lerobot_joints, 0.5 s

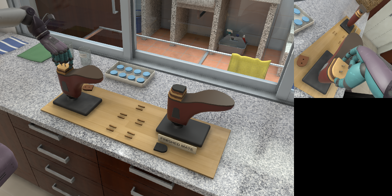R joints -51 54 -70 80 13 73 82, 575 -3 209, -1 0 -100, -4 -100 0, 35, tips 15 13 124, 15 81 125, 6 43 69, -10 41 61, -22 40 55. Torso joints 773. Base. Camera -237 -674 785, 75 26 -61, 33 -94 0
{"j1.pos": -51.3, "j2.pos": 53.8, "j3.pos": -70.3, "j4.pos": 80.0, "j5.pos": 13.2, "j6.pos": 72.7, "j7.pos": 82.1, "grip.pos": 36, "thumb_x.pos": 15.4, "thumb_y.pos": 12.6, "thumb_z.pos": 124.2, "index_x.pos": 15.4, "index_y.pos": 81.2, "index_z.pos": 125.3, "middle_x.pos": 6.0, "middle_y.pos": 43.4, "middle_z.pos": 68.8, "ring_x.pos": -9.5, "ring_y.pos": 41.1, "ring_z.pos": 60.9, "little_x.pos": -21.6, "little_y.pos": 40.2, "little_z.pos": 55.4, "t1.pos": 772.9, "forward.pos": 0.0, "left.pos": 0.0, "turn_left.pos": 0.0}

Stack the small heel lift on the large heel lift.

{"j1.pos": -51.2, "j2.pos": 53.3, "j3.pos": -70.6, "j4.pos": 79.5, "j5.pos": 12.9, "j6.pos": 73.4, "j7.pos": 81.9, "grip.pos": 42, "thumb_x.pos": 15.2, "thumb_y.pos": 8.1, "thumb_z.pos": 124.3, "index_x.pos": 15.3, "index_y.pos": 85.7, "index_z.pos": 125.3, "middle_x.pos": 6.0, "middle_y.pos": 43.4, "middle_z.pos": 68.9, "ring_x.pos": -9.6, "ring_y.pos": 41.2, "ring_z.pos": 60.8, "little_x.pos": -21.4, "little_y.pos": 40.2, "little_z.pos": 55.5, "t1.pos": 772.9, "forward.pos": -0.1, "left.pos": -0.2, "turn_left.pos": 0.0}
